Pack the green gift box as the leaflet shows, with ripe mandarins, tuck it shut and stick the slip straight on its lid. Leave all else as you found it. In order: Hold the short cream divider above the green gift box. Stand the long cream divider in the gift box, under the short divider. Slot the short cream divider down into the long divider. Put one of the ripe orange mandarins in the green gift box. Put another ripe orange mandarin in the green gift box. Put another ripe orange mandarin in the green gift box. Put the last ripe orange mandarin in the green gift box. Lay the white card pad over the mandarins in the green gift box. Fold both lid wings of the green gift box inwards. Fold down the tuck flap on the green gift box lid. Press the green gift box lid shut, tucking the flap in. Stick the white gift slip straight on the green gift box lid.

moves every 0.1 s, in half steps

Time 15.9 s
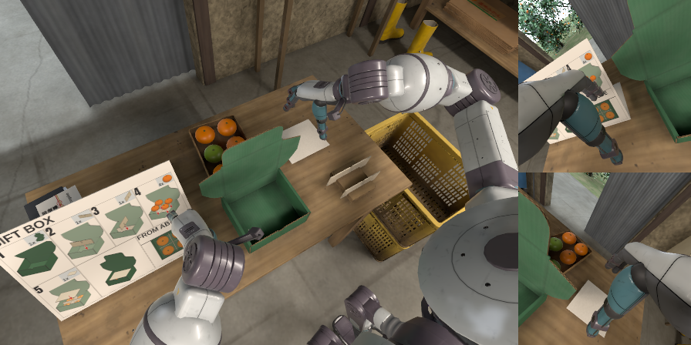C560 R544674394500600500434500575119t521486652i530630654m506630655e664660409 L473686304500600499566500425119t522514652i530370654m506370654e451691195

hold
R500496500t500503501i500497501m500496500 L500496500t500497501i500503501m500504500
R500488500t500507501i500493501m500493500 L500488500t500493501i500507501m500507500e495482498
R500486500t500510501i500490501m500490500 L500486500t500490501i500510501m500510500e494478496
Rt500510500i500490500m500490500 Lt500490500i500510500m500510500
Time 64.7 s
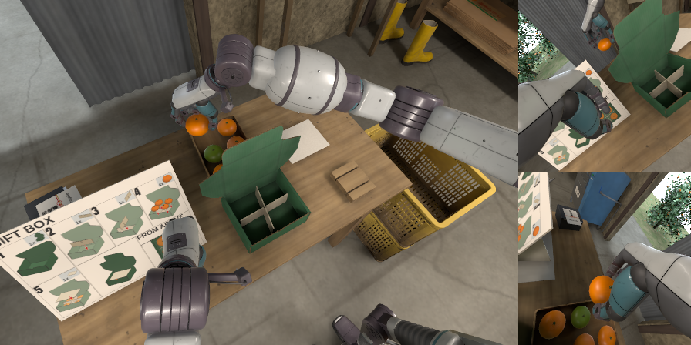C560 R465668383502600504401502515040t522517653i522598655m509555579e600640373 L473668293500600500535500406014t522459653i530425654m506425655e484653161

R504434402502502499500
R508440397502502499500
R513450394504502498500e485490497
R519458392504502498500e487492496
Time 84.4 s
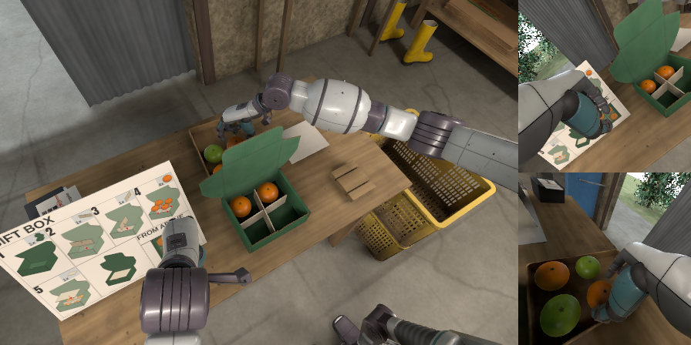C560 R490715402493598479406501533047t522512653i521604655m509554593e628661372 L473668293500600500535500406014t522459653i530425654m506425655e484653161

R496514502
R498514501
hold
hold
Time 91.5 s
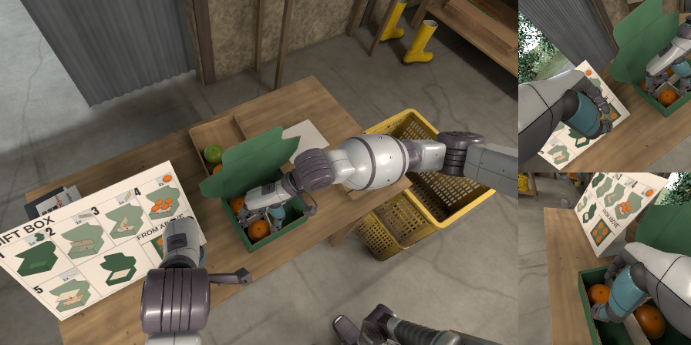C560 R510708325497596472401501516041t523516653i522598655m509556578e648672366 L473668293500600500535500406014t522459653i530425654m506425655e484653161

R502472499t498499501i500502500
R500444500e496480518
R498426501t500499500i500502500m500499505
R500430500502494504500t500497500i500504500m500499507
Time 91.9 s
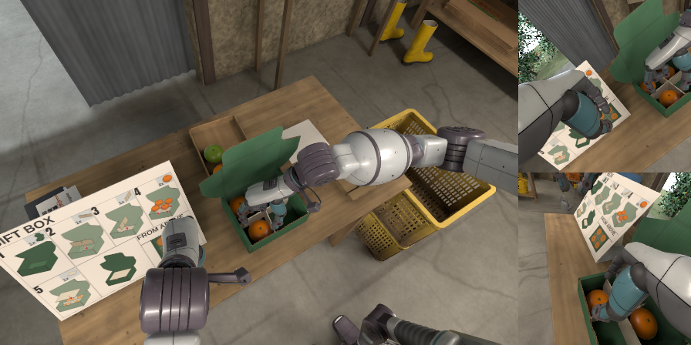C560 R510699325495596472401500516043t521515653i522601655m509556580e648669369 L473668293500600500535500406014t522459653i530425654m506425655e483653161

R500438500504488507500m500500507
R499436507508478512500m500500507
R497424515511470517500m500500506
R494410523511464517500m500499505
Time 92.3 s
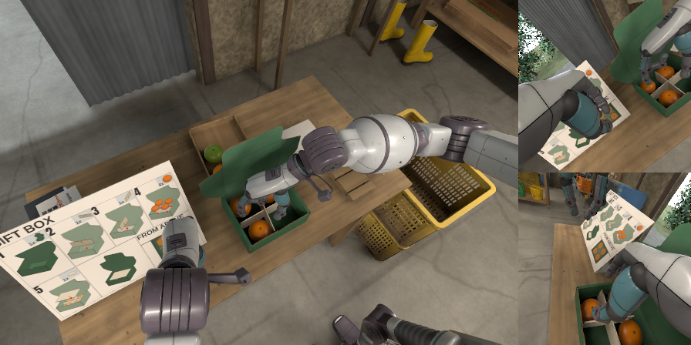C560 R510686326492597477400492503047t521512653i522604655m509555590e647663374 L473668293500600500535500406014t522459653i530425654m506425655e483653161

R491398527508464516500m500499503
R486390534507466514500
R480390540507466510500m500500501
R474392547508468507500
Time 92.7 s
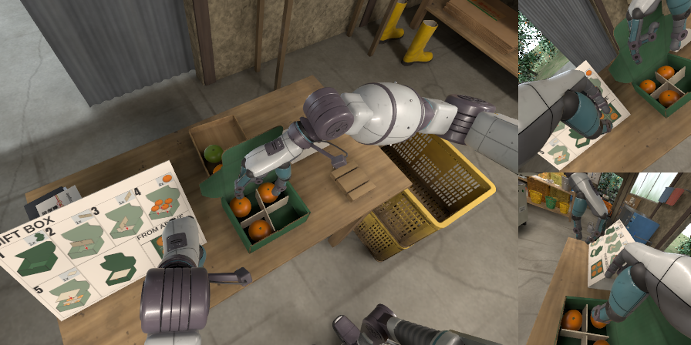C560 R508665333487597481404483478047t521512653i522604655m509554592e643651381 L473668293500600500535500406014t522459653i530425654m506425655e483653161

R469394549507468505500
R465402558506468504500
R459412564505466502500
R448436578505464497500
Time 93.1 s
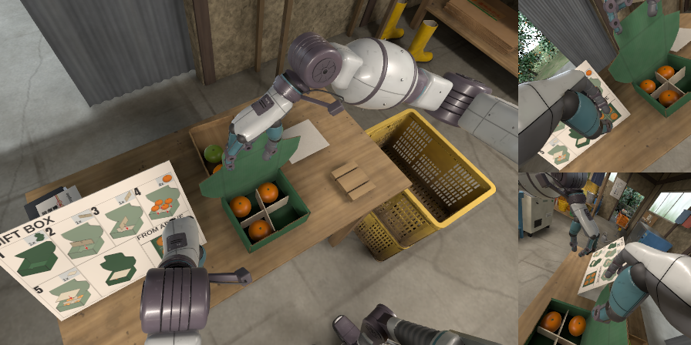C560 R501645344488598483412482456047t521512653i522604655m509554593e632639386 L473668293500600500535500406014t522459653i530425654m506425655e483653161

R440466585505464493500
R437514584504468491500
R442554575506472490500
R454590559506478490500e435494477
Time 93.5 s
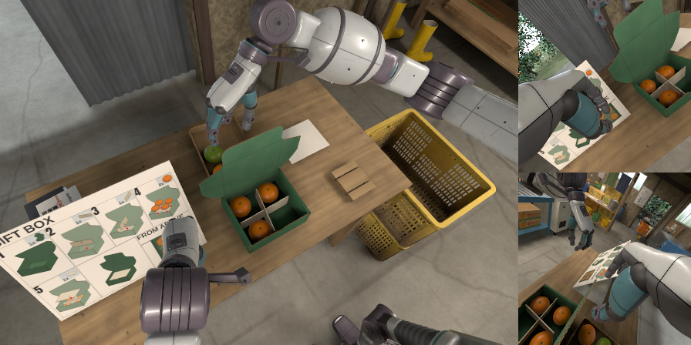C560 R489645360497599484424487437047t521512653i522604655m509554593e614632384 L473668293500600500535500406014t522459653i530425654m506425655e483653161

R464602548504482491500e445502476
R473612539504486491500e456514475
R478618532504490491500e459522472
R481618525505492493500e462524470
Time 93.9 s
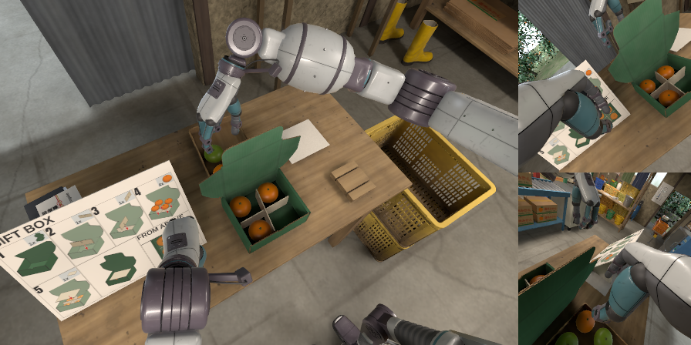C560 R484666369505599485431493428047t521512653i522604655m509554593e604634379 L473668293500600500535500406014t522459653i530425654m506425655e483653161

R483618520504492494500e461522468
R486618516504492494500e460522466
R490616512504492494500e460522466
R493592508504492494500e465516471
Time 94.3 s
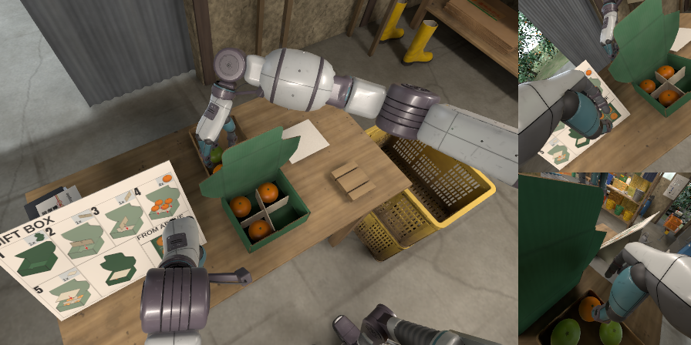C560 R481690372511599487435497424047t521512653i522604655m509554593e596638372 L473668293500600500535500406014t522459653i530425654m506425655e484653161

R496568505504494495500e470510477
R498538501
R500512500502500499500
hold
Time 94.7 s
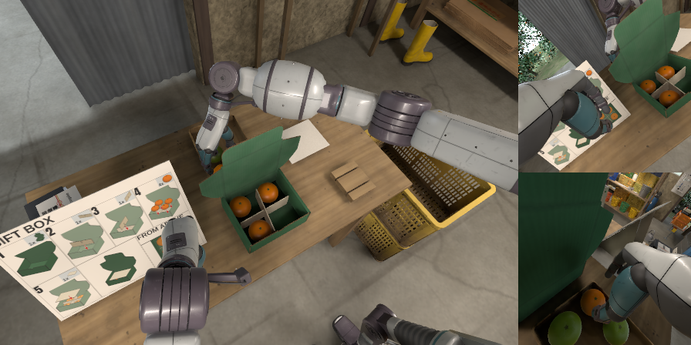C560 R480699373513598489437500423047t521512653i522604655m509554593e592639368 L473668293500600500535500406014t522459653i530425654m506425655e483652161

hold
hold
R499508503500492500500
R501520502500486500500
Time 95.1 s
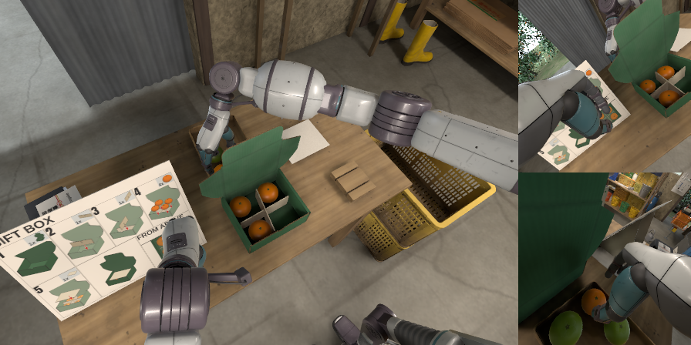C560 R481699373514598489438500422047t521512653i522604655m509554593e591639368 L473668293500600500535500406014t522459653i530425654m506425655e484653161

R503530501500478500500
R504536503500476500500
R504540503500480500500
R501544502
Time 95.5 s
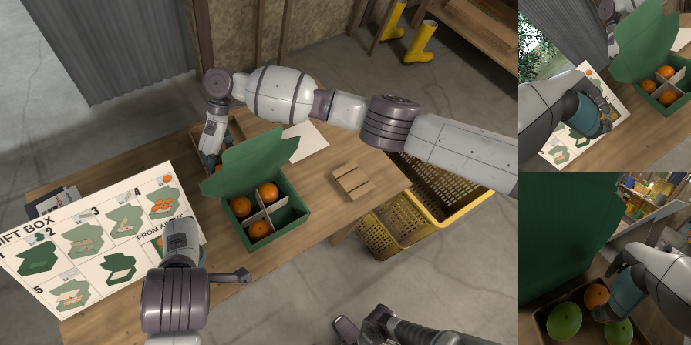C560 R481706374515598491450499414047t521512653i522604655m509554593e584638363 L473668293500600500535500406014t522459653i530425654m506425655e483653161

R502546499502496499500
R501542502
R502530504
R503520505
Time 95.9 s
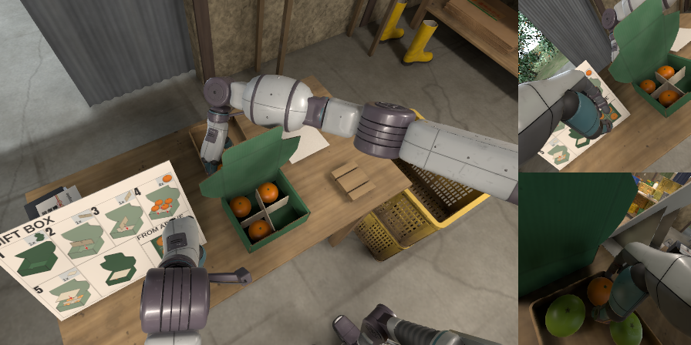C560 R482714374515598491451500413047t521512653i522604655m509554593e580639359 L473668293500600500535500406014t522459653i530425654m506425655e483653161

R503516505
R501516502i499500500
hold
hold
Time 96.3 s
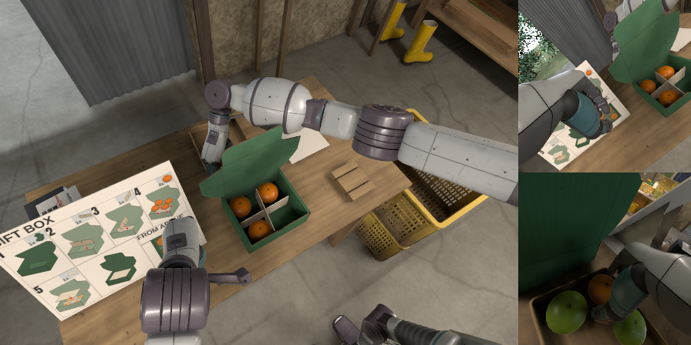C560 R482717375515598491451500413047t521512653i521605655m509554593e579640358 L473668293500600500535500406014t522459653i530425654m506425655e484653161

R500500500
Rt500502500
Rt500505500
Rt500509500
Rt500511500
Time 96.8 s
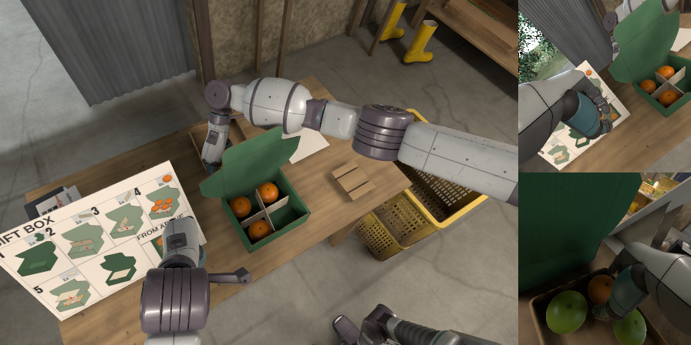C560 R482717375515598492451500413041t521518653i521604655m509554593e579640358 L473668293500600500535500406014t522459653i530425654m506425655e484653161

Rt500511500
Rt500499500i501497500
Rt500500499i501492500m500500497
Rt500503499i501489500m500499496
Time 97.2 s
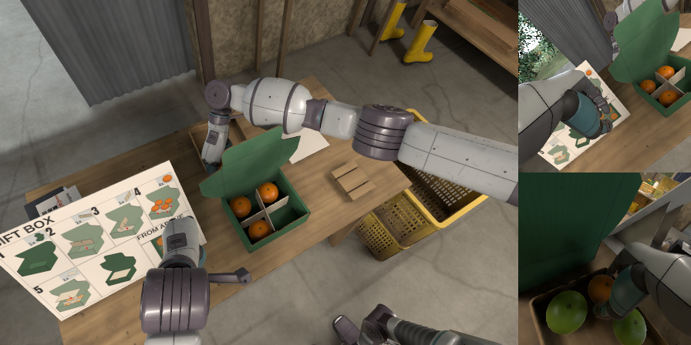C560 R482717375515598492451500413039t521519653i522602655m509554591e579640358 L473668293500600500535500406014t522459653i530425654m506425655e484653161

Rt501506499i501492500m500500496
Rt501509499i500492499m500500496
Rt501510499m500500496
Rm500500496
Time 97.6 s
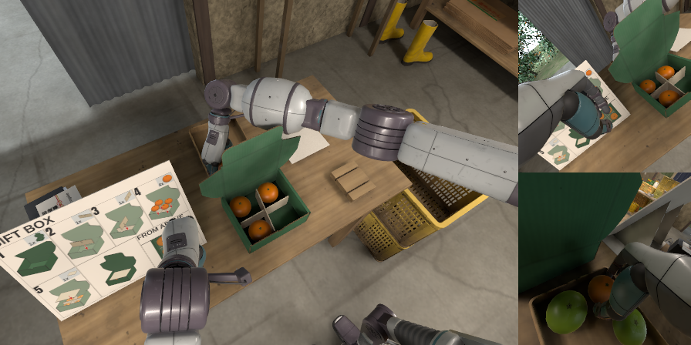C560 R482717375515598492451500413038t521520653i521601654m509554586e579640358 L473668293500600500535500406014t522459653i530425654m506425655e484653161

Rm500500496
hold
R500486500m500500496
R500464500
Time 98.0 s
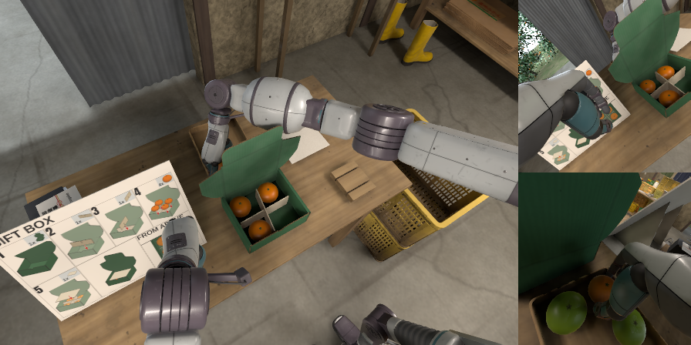C560 R482716375515598492451500413037t521520653i521601654m509554581e580640358 L473668293500600500535500406014t522459653i530425654m506425655e484653161

R501440502500502500500
R501426502500504500500m500502498e533484537
R503412501501510502500e543482545
R502398504501520502500e558484551
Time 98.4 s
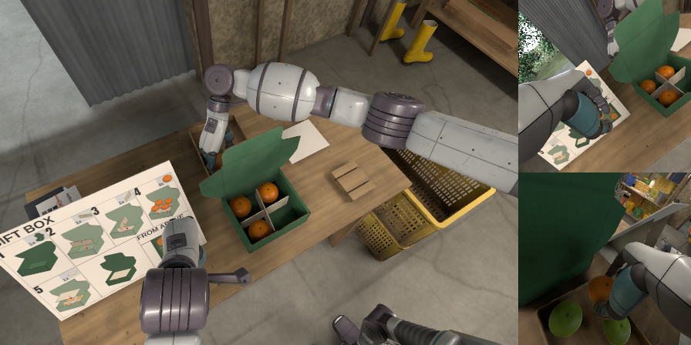C560 R482700375514599492447501415038t521520653i521601654m509556579e586637365 L473668293500600500535500406014t522459653i530425654m506425655e484653161

R506386504502526504500e566484554
R510384502501528502500e564484550
R513378500501526502500e559476546
R517376498499526503500e558474542
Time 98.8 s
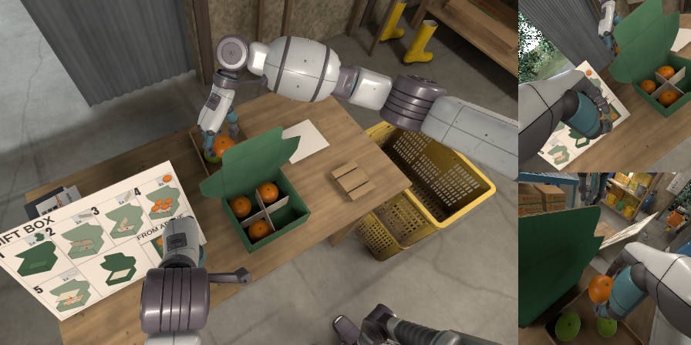C560 R484677375511599492432502426038t521520653i521601654m509556578e599634376 L473668293500600500535500406014t522459653i530425654m506425655e483653161

R523380493500528504500e559474542
R530384489501528502500e560474539
R536386482501528502500e562472538
R545390477501530502500e566472536
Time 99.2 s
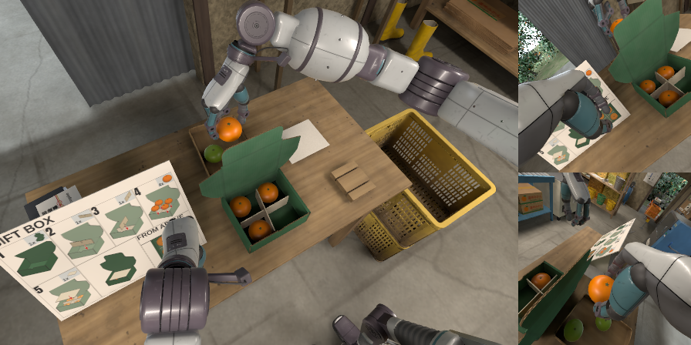C560 R490653372508599491419501441038t521520653i521601654m509556578e611628384 L473668293500600500535500406014t522459653i530425654m506425655e483653161

R553400468501534502500
R564408458501536502500
R576434447501538502500
R584462439501540502500
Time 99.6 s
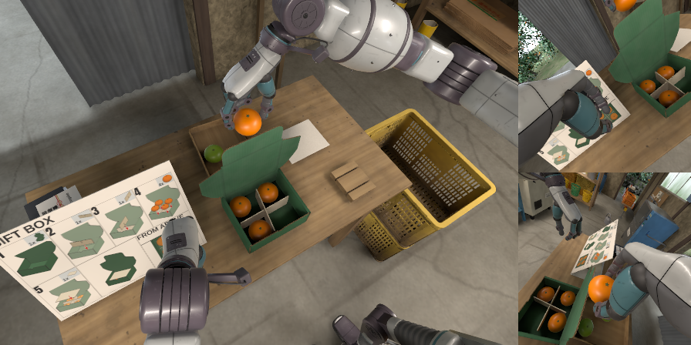C560 R503637363503600491407500464038t521520653i521601654m509556578e626624390 L473668293500600500535500406014t522459653i530425654m506425655e484653161

R585502434498540501500
R581536434498538501500
R572568439500534500500e585534499
R560584442500530500500e572538492
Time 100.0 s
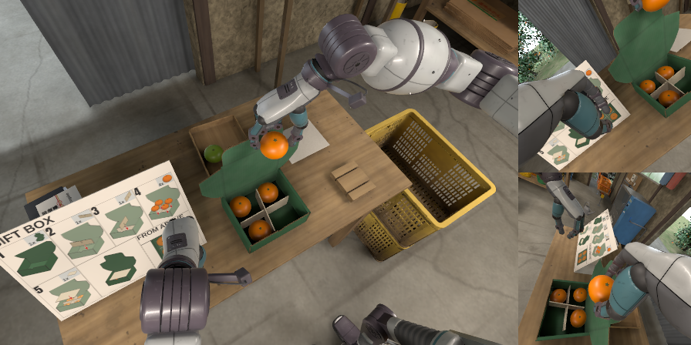C560 R518646351500600491401499489038t521520653i521601654m509556578e645629392 L473668293500600500535500406014t522459653i530425654m506425655e484653161

R551598449497526499500
R541604457497522499500
R535610462499522498500
R529612465499520498500
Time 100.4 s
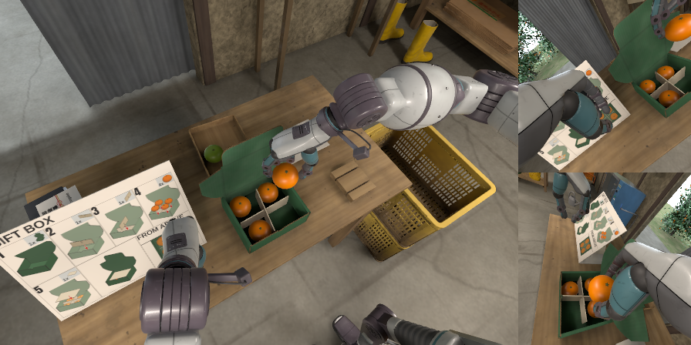C560 R526666342499600490400500505038t521520653i521601654m509556578e656639388 L473668293500600500535500406014t522459653i530425654m506425655e484653161

R525614469499520498500
R519614475500520500500
R514600479500520500500e525550469
R509578487500518500500e517540476
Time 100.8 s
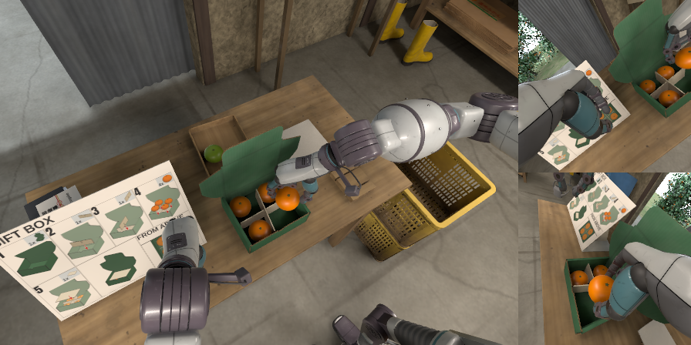C560 R530688337498599489402500519038t521520653i521601654m509556578e662652381 L473668293500600500535500406014t522459653i530425654m506425655e483653161

R504546494500514500500e510524484
R501524497
hold
R500500500
